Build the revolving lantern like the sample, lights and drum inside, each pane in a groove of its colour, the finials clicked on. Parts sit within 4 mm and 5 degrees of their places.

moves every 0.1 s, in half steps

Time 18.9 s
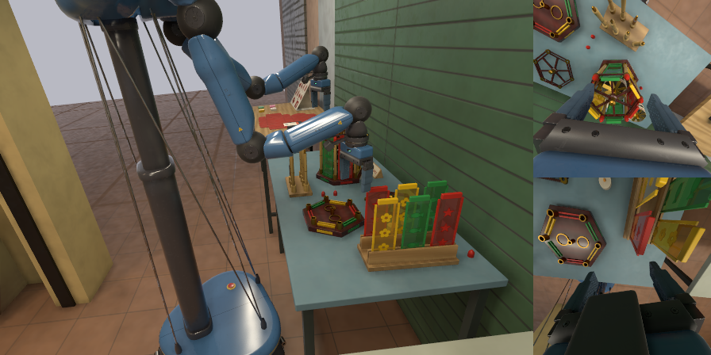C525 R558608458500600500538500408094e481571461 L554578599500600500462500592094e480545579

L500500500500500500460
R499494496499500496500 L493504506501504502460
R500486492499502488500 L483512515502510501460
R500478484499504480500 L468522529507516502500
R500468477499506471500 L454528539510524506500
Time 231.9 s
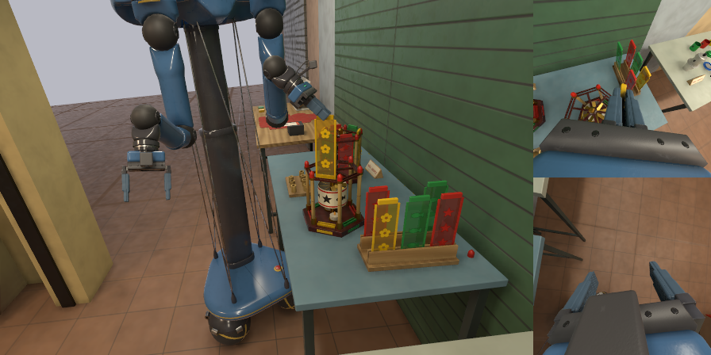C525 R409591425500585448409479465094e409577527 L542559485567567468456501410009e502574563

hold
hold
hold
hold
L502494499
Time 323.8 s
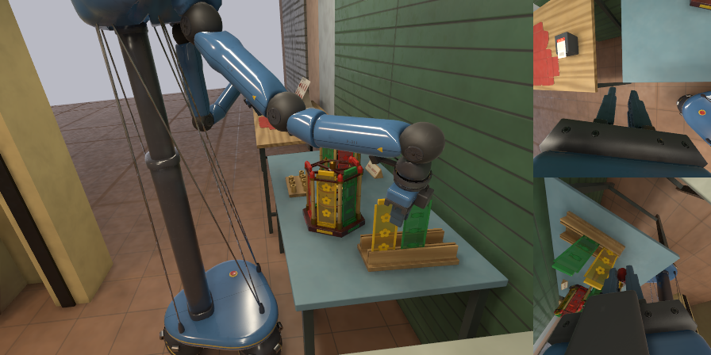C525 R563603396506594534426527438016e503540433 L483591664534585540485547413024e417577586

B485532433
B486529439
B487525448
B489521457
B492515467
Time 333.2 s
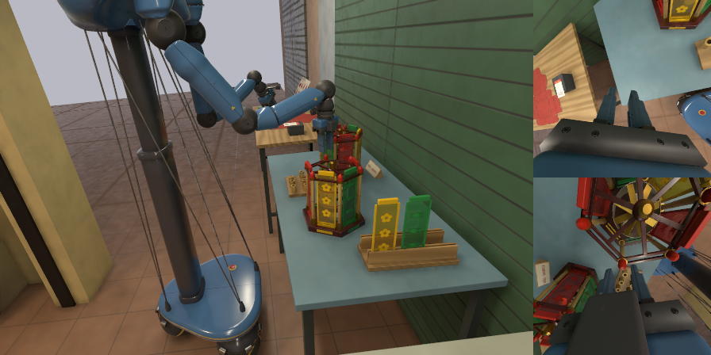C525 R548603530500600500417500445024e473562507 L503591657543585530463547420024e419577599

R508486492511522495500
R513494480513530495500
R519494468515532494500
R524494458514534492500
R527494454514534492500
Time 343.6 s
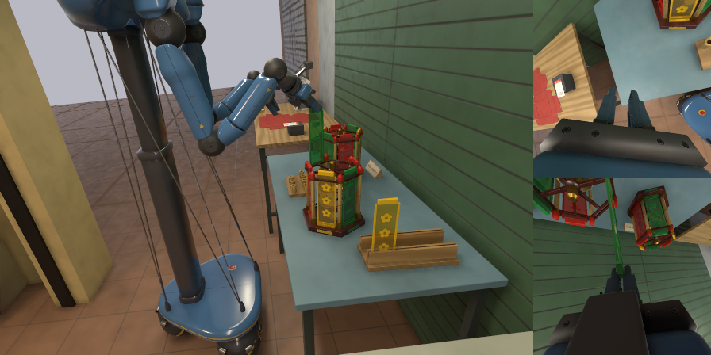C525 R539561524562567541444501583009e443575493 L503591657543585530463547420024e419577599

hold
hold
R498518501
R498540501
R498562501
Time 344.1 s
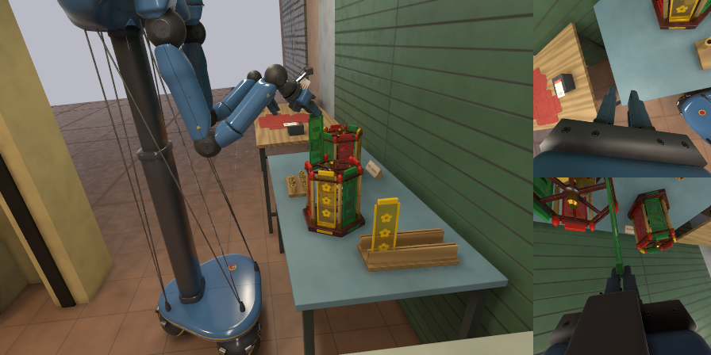C525 R539567524562567541444501583009e440575493 L503591657543585530463547420024e419577599

R498580501
R498590501
R499594498
R499592498
R500584500501502502500
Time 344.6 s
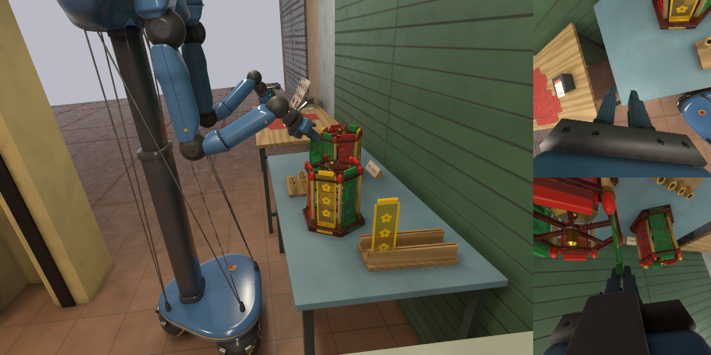C525 R539590524562567541444501583009e428577492 L503591657543585530463547420024e419577599

R498568501
R498548501500500500500
R498526499
hold
R500498500
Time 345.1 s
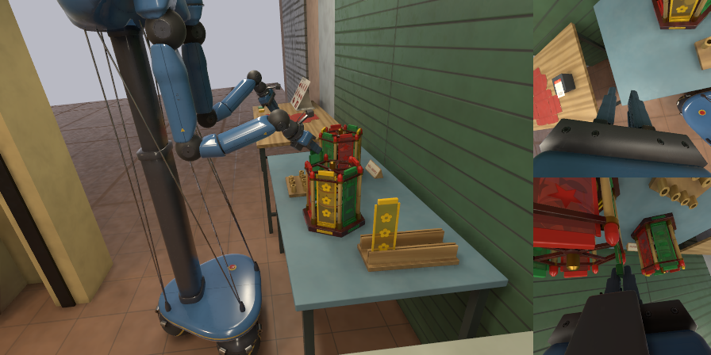C525 R539602524561567541444500583009e425577491 L503591657543585530463547420024e419577599

hold
hold
hold
R500502500
R502506499
R502510499
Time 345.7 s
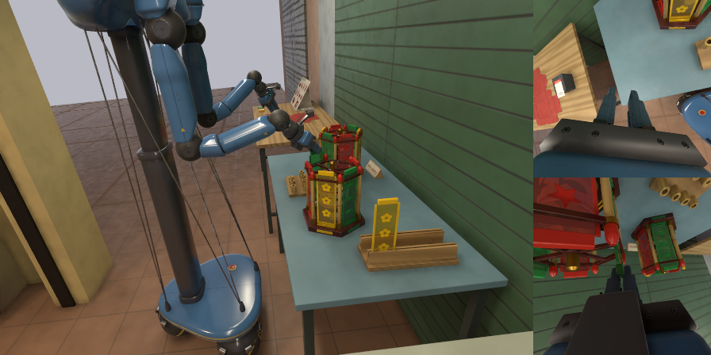C525 R539602524561567541444500583009e425577491 L503591657543585530463547420024e419577599

R500510500
R500510500
R500512500
R500512500
R500510500
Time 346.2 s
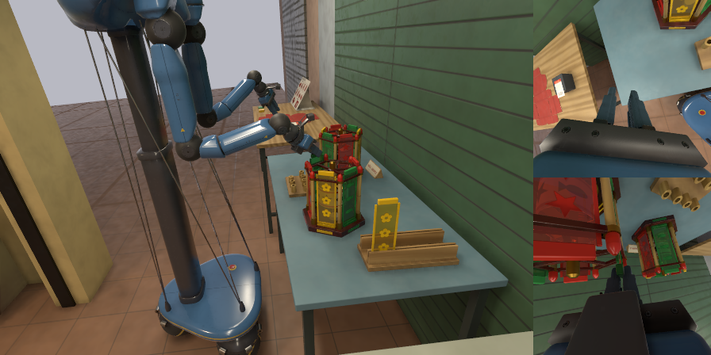C525 R539605524561567541444500583009e424577491 L503591657543585530463547420024e419577599

R500510500
R500510500
R498510501
R498512501
R500510500
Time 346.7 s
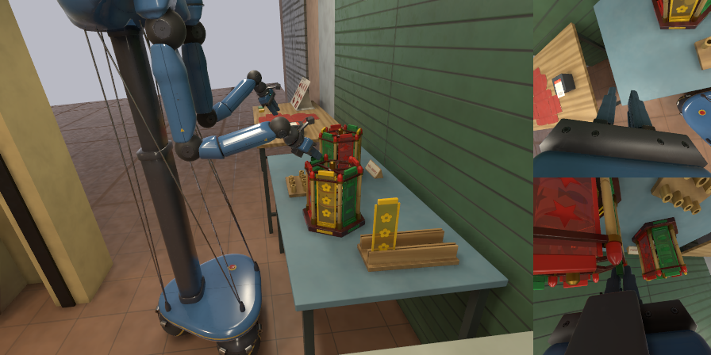C525 R539609525561567541444500583009e424577491 L503591657543585530463547420024e419577599

hold
hold
hold
R500502500500500500515
hold
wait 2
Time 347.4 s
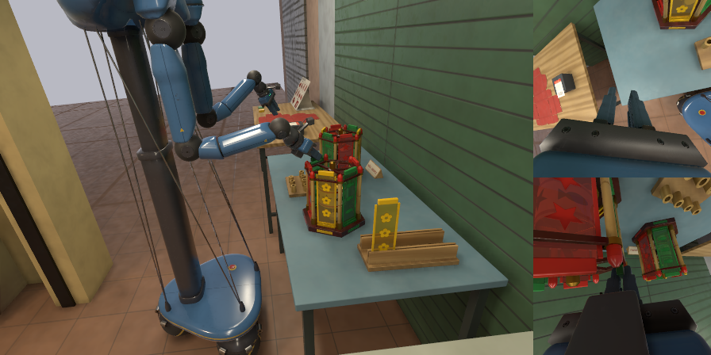C525 R539609524562567541444500583014e424577491 L503591657543585530463547420024e419577599

hold
hold
hold
hold
R487486491
R475472484
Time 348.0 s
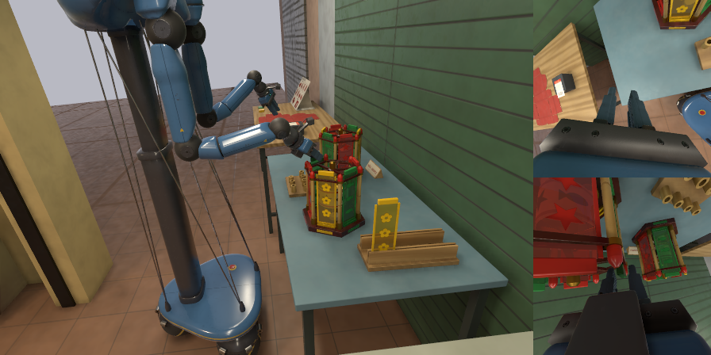C525 R538608524562567541444500583024e423577491 L503591657543585530463547420024e419577599

R470468479500498500500
R472468479498496499500
R481476482491488496500
R492486486482480494500
R504490482478476493500
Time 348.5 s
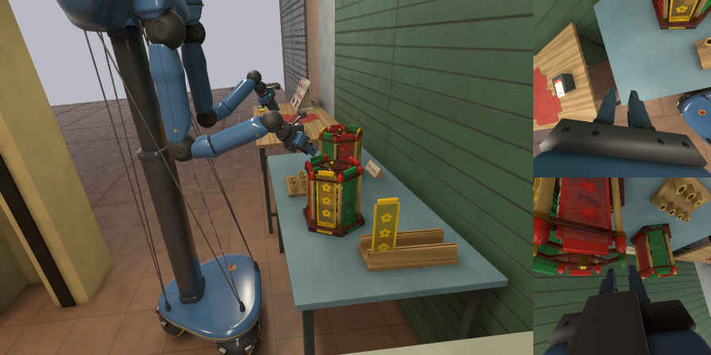C525 R532601519560568542437508577024e419576491 L503591657543585530463547420024e419577599

R511490479478474493500
R516492473478474493500
R519494468477474492500
R521494463477474492500
R525494462476474494500
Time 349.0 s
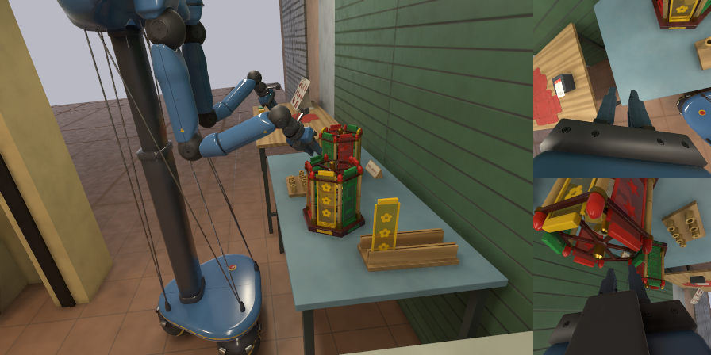C525 R537599511555573541422528556024e427577491 L503591657543585530463547420024e419577599

R527496462476474494500
R529496461477474492500
R529498459477476492500
R527500462477476492500
R527500462477474492500
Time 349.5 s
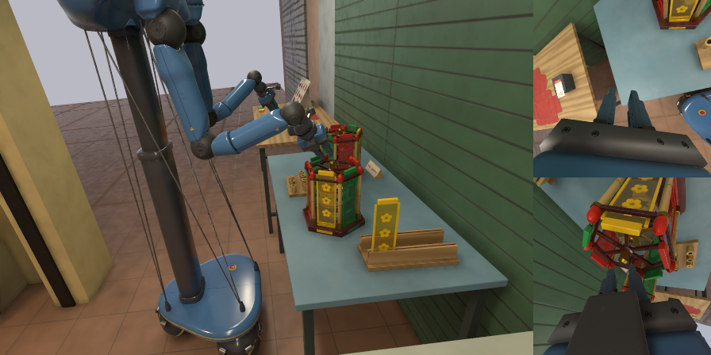C525 R545598500551578537414543527024e439576489 L503591657543585530463547420024e419577599

R527500460476474494500
R528500457476474494500
R527500460478474493500
R524502458477474492500
R522502457477474492500
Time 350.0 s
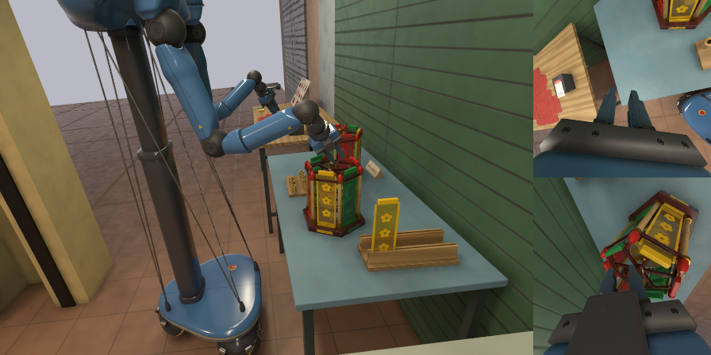C525 R552599489548582531415552494024e449573486 L503591657543585530463547420024e419577599

R520502458478474493500
R518500458476474494500
R517500456475474492500
R517502456477474492500
R517502456478474493500
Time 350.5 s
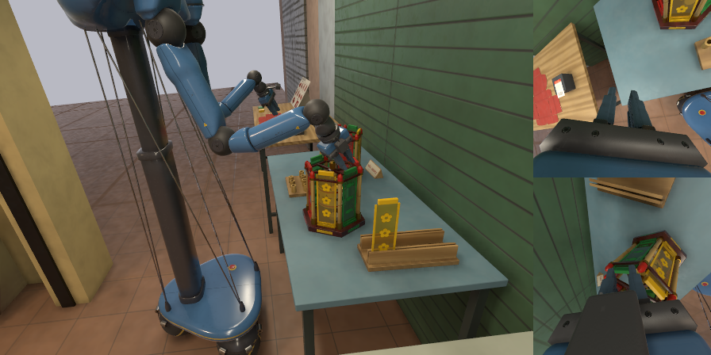C525 R557599477546585525424553461024e456571483 L503591657543585530463547420024e419577599

R515502455478474493500
R515502455478474493500
R514502457476474494500
R513500455476474494500
R513502455478474493500
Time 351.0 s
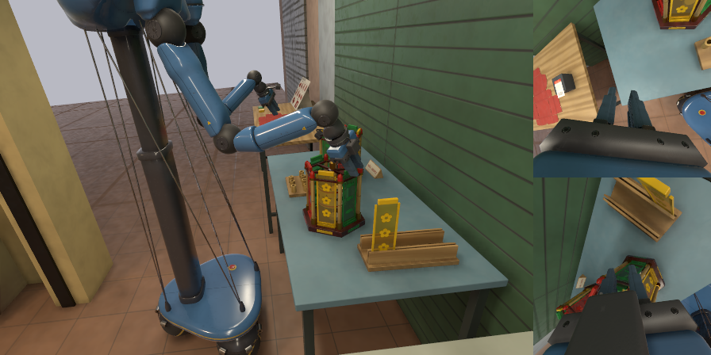C525 R562600464546587517441545433024e461568479 L503591657543585530463547420024e419577599

R514502457477474492500
R513502455477474492500
R511500456476474494500
R513500455476474494500
R513500455478474493500
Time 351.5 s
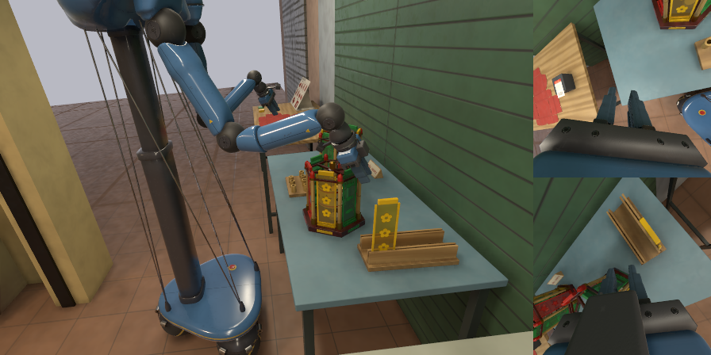C525 R565601452549587510464530412024e464566475 L503591657543585530463547420024e419577599

R512500458478474493500
R514500457476474494500
R514502457476474494500
R512504458478474493500
R510504458480474495500
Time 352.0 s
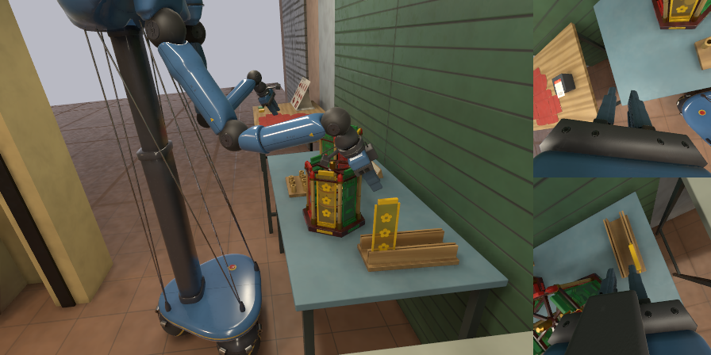C525 R569601440552585504489511401024e467564471 L503591657543585530463547420024e419577599

R510506466482478496500
R508506475484484496500
R504504484491492496500
R502500493496496499500
hold
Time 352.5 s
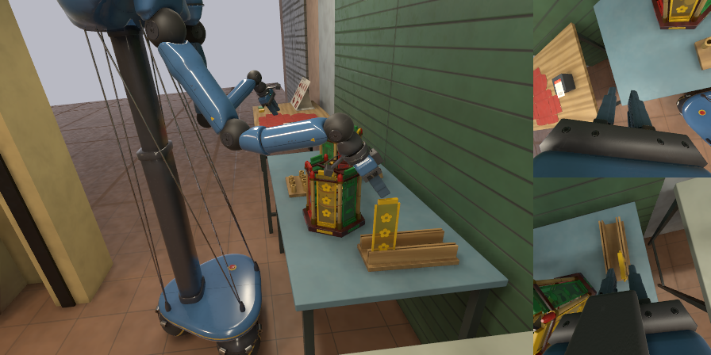C525 R571603434554584502503500400024e469562469 L503591657543585530463547420024e419577599

hold
R498500501
hold
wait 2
R506514500
R513526503501500498500
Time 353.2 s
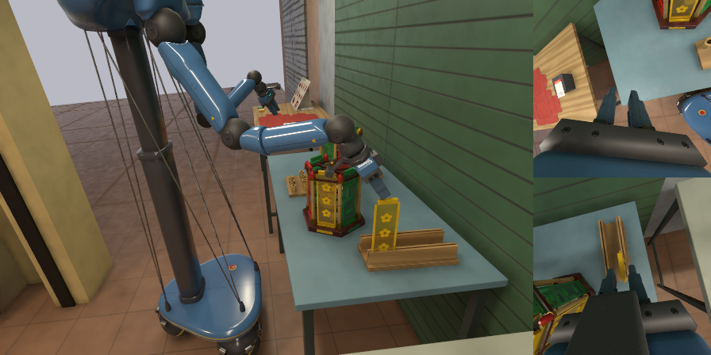C525 R572605434554584502503500400024e469562469 L503591657543585530463547420024e419577599

R519530501
R519528501
R516524500
R512518499
R506510500
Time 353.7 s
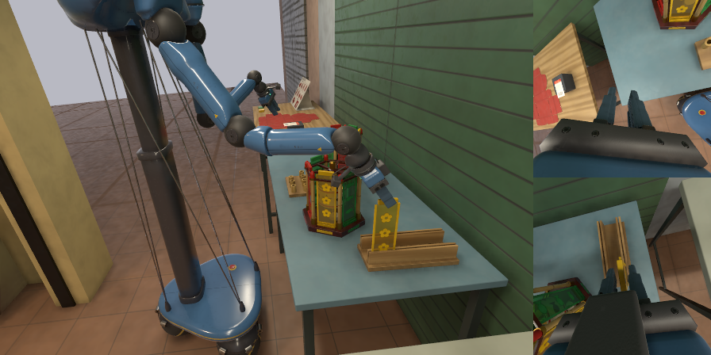C525 R576612434555584502503500400024e472560468 L503591657543585530463547420024e419577599

hold
hold
R498498501500502500482
hold
R500500500
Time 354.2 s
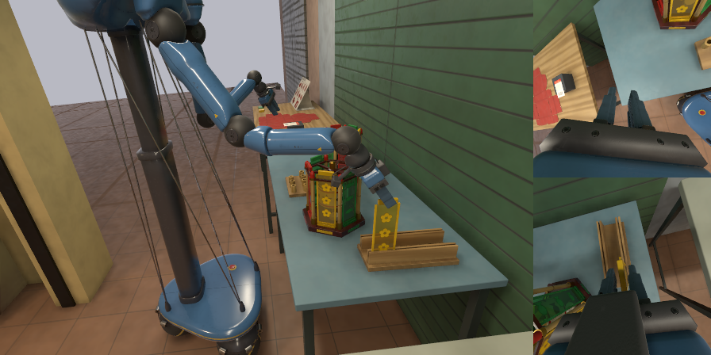C525 R576612434555584502502500400018e472560468 L503591657543585530463547420024e419577599

hold
hold
hold
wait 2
R500480500
R500460500
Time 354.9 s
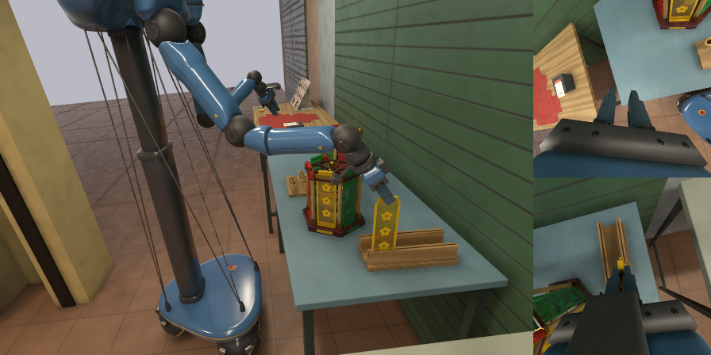C525 R576610434555584502502500400009e472560468 L503591657543585530463547420024e419577599

R500448500
R500444500
R501440502
R500436508498504501500
R499428529496508499500
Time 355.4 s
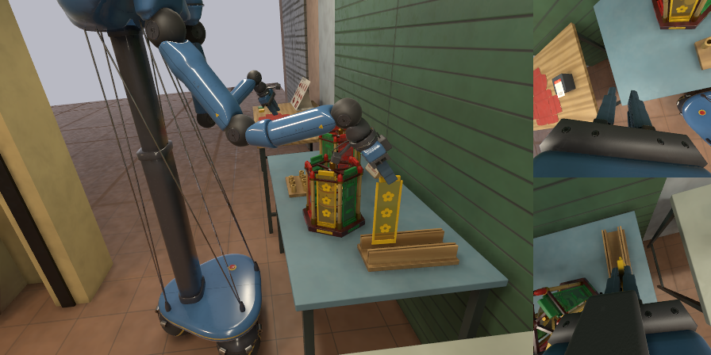C525 R576592435555584499500499400009e473559468 L503591657543585530463547420024e419577599

R499424550498510499500
R496424563498512499500
R494426572498510499500
R495428574498510499500
R495430574498510499500
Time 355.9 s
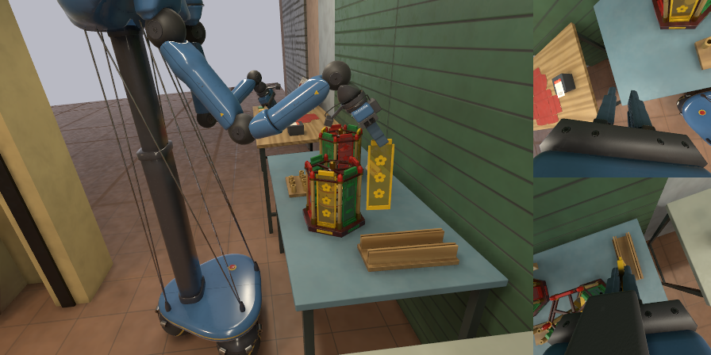C525 R575571454556583491490496401009e474561477 L503591657543585530463547420024e419577599

R495432574498510499500
R495432574498510499500
R493432574498510499500
R491434577498510499500
R488440582500510500500
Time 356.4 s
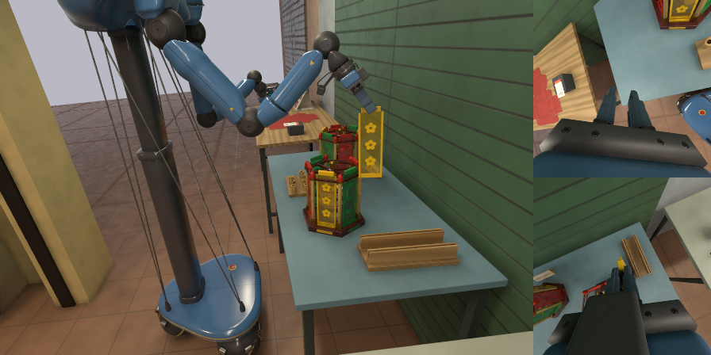C525 R573554473556581484481494402009e480558487 L503591657543585530463547420024e419577599

R486448587502510499500
R482460589502510499500
R477474595502510499500
R476486597504512501500
R475496600504512501500
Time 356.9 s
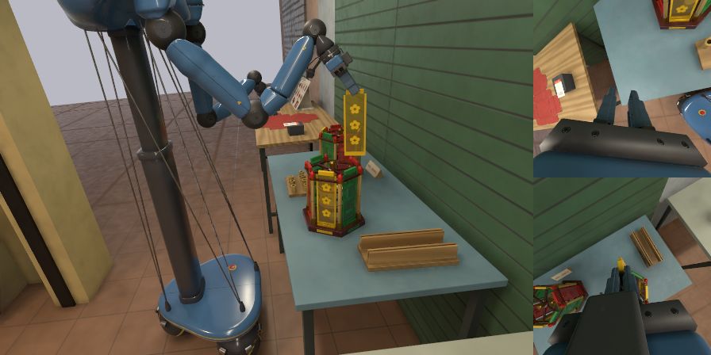C525 R567545501554582480469497405009e482556501 L503591657543585530463547420024e419577599

R475508600504512501500
R474516596504512501500
R476524583505512503500
R480530567505514503500
R487536538502510501500
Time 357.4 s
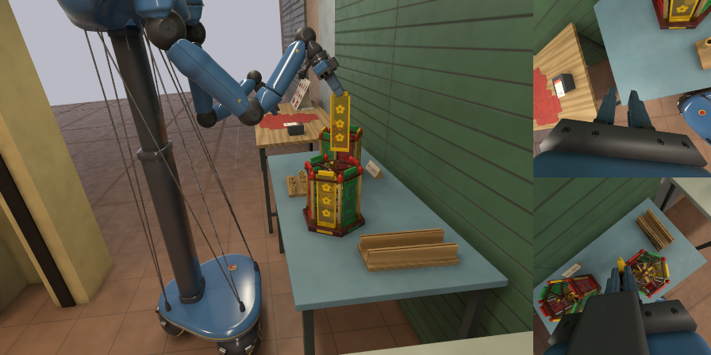C525 R560551524550583476458500409009e478556514 L503591658543585530463547420024e419577599

R495538514501504502500
R500528500
R499516498
R499506498502500499500
R500500500
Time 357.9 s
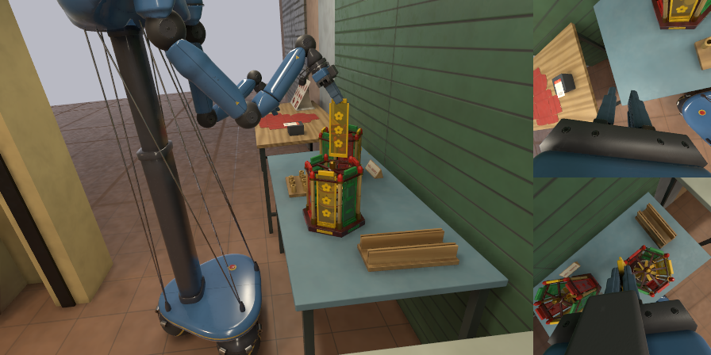C525 R560557524549584477457500410009e475558513 L503591657543585530463547420024e419577599

hold
hold
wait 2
R499502498
R499506498498502501500
R498508501
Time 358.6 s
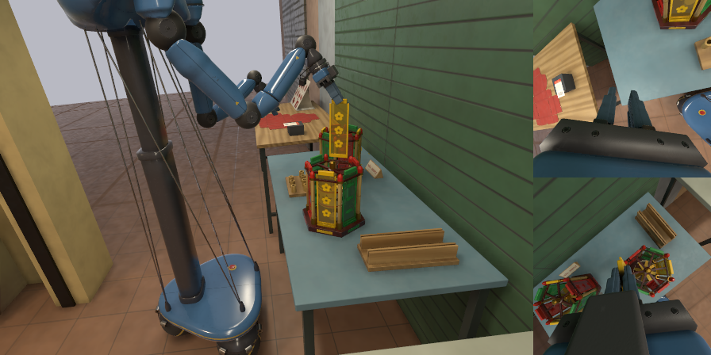C525 R560557524549584476457500410009e475558513 L503591657543585530463547420024e419577599

R498510501
R498510501
R500510500
R500510500
R500510500
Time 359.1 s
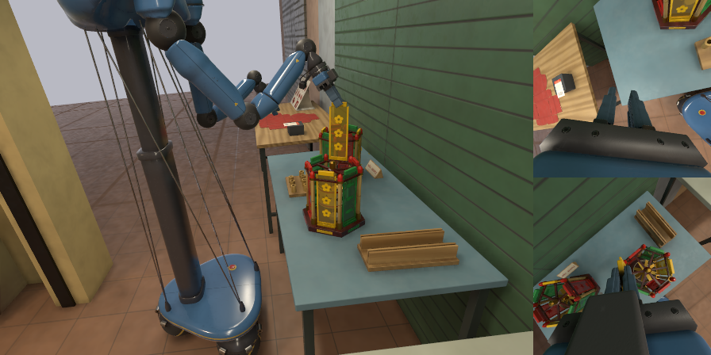C525 R560560524548584475456499410009e474559513 L503591657543585530463547420024e419577599

R500510500
R500510500
R500508500
hold
hold
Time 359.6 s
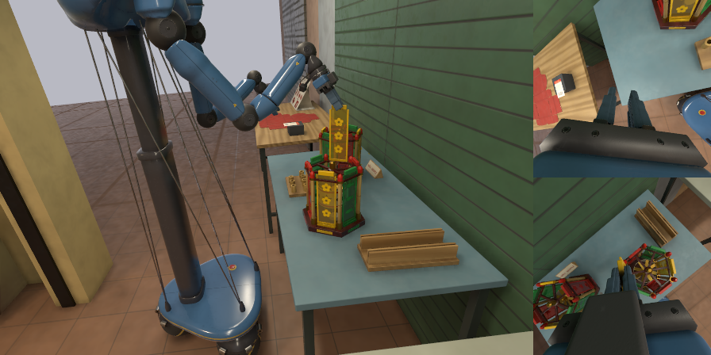C525 R560562524549584475456499410009e473560513 L503591657543585530463547420024e419577599

R498500499
hold
R500510500
R500528500499500498500
R498550501
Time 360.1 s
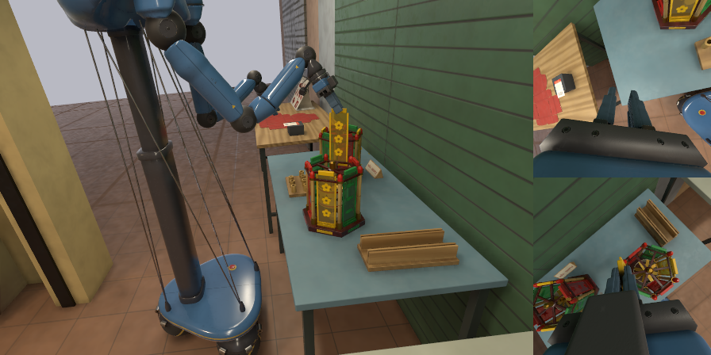C525 R560567524549584475456499410009e471561512 L503591657543585530463547420024e419577599

R498572501
R499586498
R499594498
R498594501
R498588501
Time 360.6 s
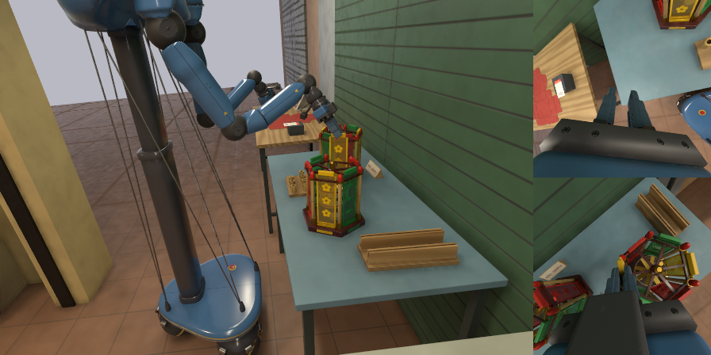C525 R560589524549583475456499410009e462567508 L503591657543585530463547420024e419577599

R500576500
R500560500
R498536501
R498514501
hold
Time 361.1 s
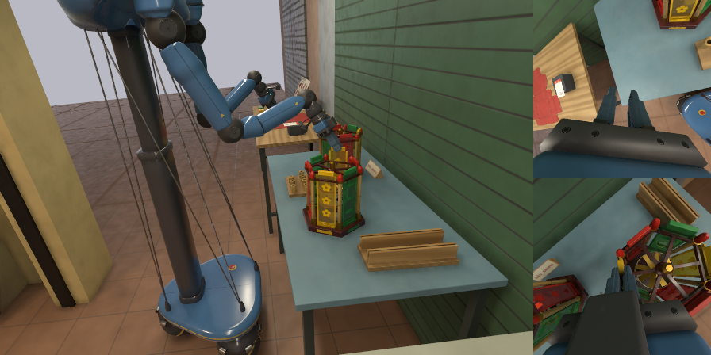C525 R560603524549583475456499410009e459569507 L503591657543585530463547420024e419577599

R500498500
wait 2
R500500500
R500504500
R502508501501500502500
R501510502
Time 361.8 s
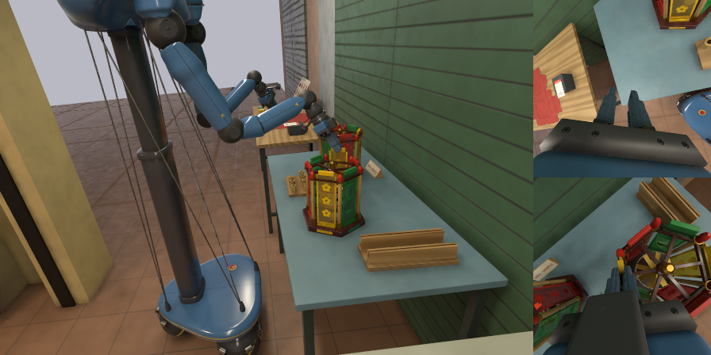C525 R560604524549584475456499410009e460568507 L503591657543585530463547420024e419577599

R500510500
R500510500
R500510500
R500510500
R500510500
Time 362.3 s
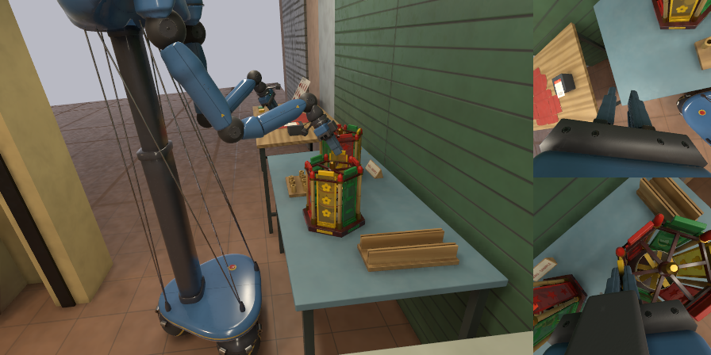C525 R560607524548584475456499410009e459568507 L503591657543585530463547420024e419577599

R500510500
R498512499
R498512499
R500510500
hold
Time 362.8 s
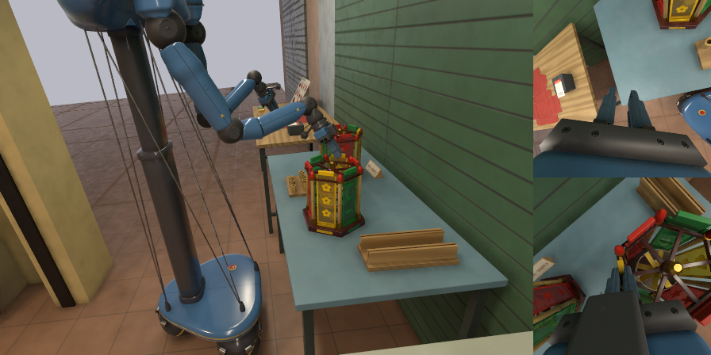C525 R560610524549584475456499410009e459569506 L503591657543585530463547420024e419577599

hold
hold
hold
R500502500500500500515
hold
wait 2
